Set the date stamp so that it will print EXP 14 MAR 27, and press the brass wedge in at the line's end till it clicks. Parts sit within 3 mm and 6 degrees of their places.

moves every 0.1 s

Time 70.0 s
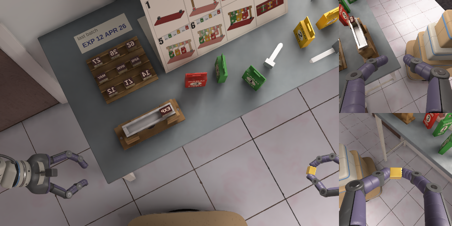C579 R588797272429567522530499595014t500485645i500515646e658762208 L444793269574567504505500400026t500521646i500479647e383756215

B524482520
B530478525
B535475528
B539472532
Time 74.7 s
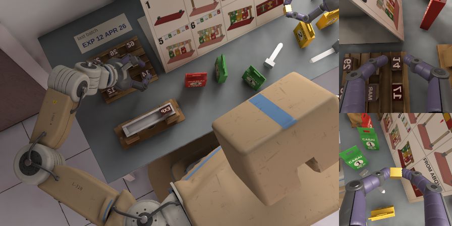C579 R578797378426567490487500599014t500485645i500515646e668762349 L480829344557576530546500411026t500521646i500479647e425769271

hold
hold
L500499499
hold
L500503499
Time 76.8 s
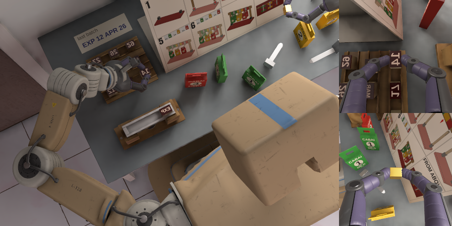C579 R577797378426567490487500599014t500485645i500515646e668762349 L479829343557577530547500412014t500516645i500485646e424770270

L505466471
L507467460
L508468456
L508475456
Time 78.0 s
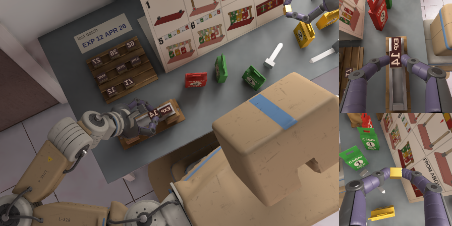C579 R577797378426567490487500599014t500485645i500515646e668762349 L486813310557576530546500411014t500516645i500485646e416763244

L501504498
L503509498
L502511499
L501509499
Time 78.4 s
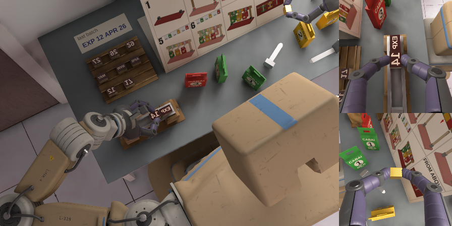C579 R577797378426567490487500599014t500485645i500515646e668762349 L487817309557576529546499411014t500516645i500485646e416765244

L501505500
L502502500
L502501500
L501501499
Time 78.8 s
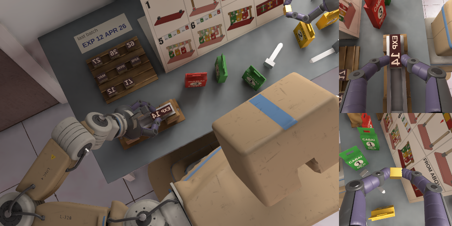C579 R577797378426567491487500599014t500485645i500515646e668762349 L487819310557576529546500411014t500516645i500485646e416766245

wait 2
L500499499
hold
Lt500489495i500516493
Lt500496498i500506498
Lt500501500i500499500
Lt500503500i500497500
hold
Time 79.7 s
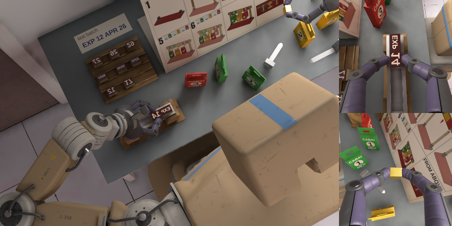C579 R577797378426567491487500599014t500485645i500515646e668762349 L487819310557576529546500411019t500518645i500483646e416766245

hold
L500498499i500499500
L500495499t500501500i500498500
L500490499t500502501i500498501
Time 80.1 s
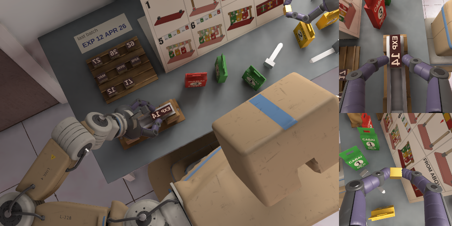C579 R577797378426567490487500599014t500485645i500515646e668762349 L487818310557576529546500411022t500520645i500481646e416766245

L500487499
L499486502500500502500
L491489514497500507500
L483494529493500513500
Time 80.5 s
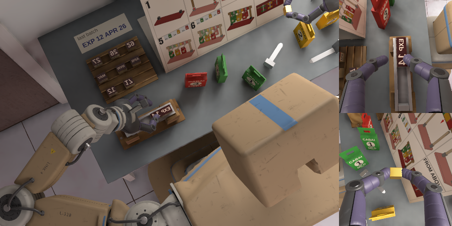C579 R577797378426567491487500599014t500485645i500515646e668762349 L485814314552581527546500411025t500521646i500480647e416763250

L478502539491500517500e514472562
L476508542490500520500e520462560
L475514539491500520500e525463557
L476518537491500519500e532468553
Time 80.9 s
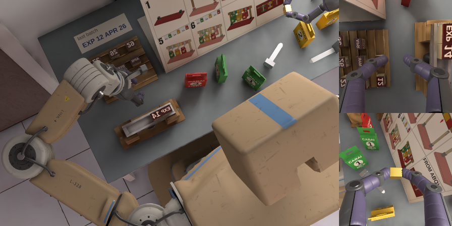C579 R577797378426567491487500599014t500485645i500515646e668762349 L474819331529595513546499411025t500521646i500480647e424750274

L476521538492500519500e539471551
L476520537493500518500e547481548
L478519533493500517500e548488544
L483515526495499514500e547496535
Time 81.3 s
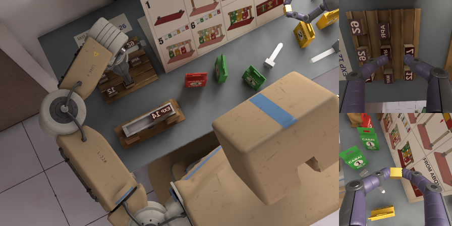C579 R578797379426567491487500599014t500485645i500515646e668762349 L464828346505600501546498411025t500521646i500480647e442741295

L489507515498500509500
L495502505
hold
L500500498
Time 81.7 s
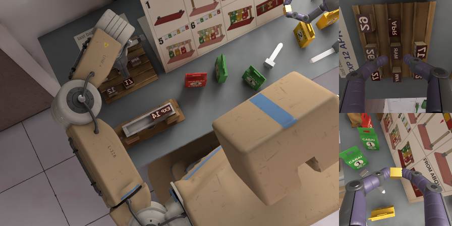C579 R577797378426567491487500599014t500485645i500515646e668762349 L462829349500600500546500411025t500521646i500480647e449741300

L500501498
L501507499
L501513499
L500514499
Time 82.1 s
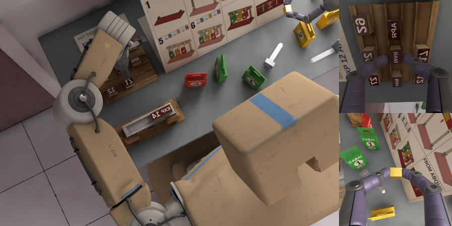C579 R578797378426567490487500599014t500485645i500515646e668762348 L462832349500600500546500411025t500521646i500480647e449743300

L500512498t500495500i500505500
L500506498
Lt500495500i500506500
Lt500496498i500507497
